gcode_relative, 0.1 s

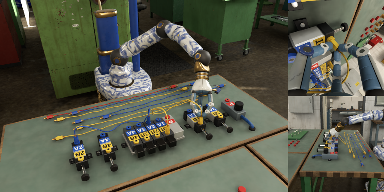R 704 158 84, 59 -35 -73, 63 -37 68, 13, tips 0 -17 147, 10 9 145, -10 10 146. Base. Camera 1383 -368 701, -79 31 -53, 39 92 -3

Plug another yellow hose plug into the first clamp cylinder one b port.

G91 G1 X0.1 Y-0.3 Z2.1 A0.0 B0.0 C0.0 S0.0
M100 (index) 0.6 1.6 -0.6
